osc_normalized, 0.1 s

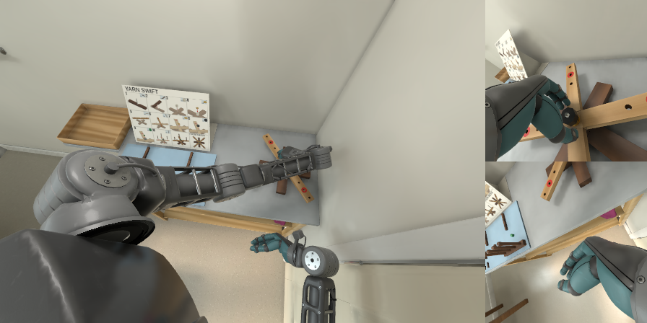R 252 79 172, -87 36 -33, 46 37 -80, 10, tips 15 34 125, 21 59 125, 4 59 125, -12 60 122. L 581 312 99, 1 1 -100, 26 -97 -1, 47, tips 15 -16 124, 24 -78 125, 6 -78 125, -10 -40 66. Base. Head 61 62. Camera 192 56 878, 23 41 -88, 87 -49 0

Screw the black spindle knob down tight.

[0.000, 0.000, 0.000, 0.000, 0.000, 0.000, 0.79, 0.000, 0.000, 0.000, 0.000, 0.000, 0.000, 0.000, 0.000, 0.000, 0.000, 0.000, 0.000, -0.003, 0.003, -0.005, 0.000, 0.000, 0.000, 0.16, -0.002, -0.033, 0.000, 0.000, 0.025, 0.000, 0.000, 0.033, 0.000, 0.000, 0.000, 0.000, 0.000, 0.000, 0.000, 0.000, 0.000]
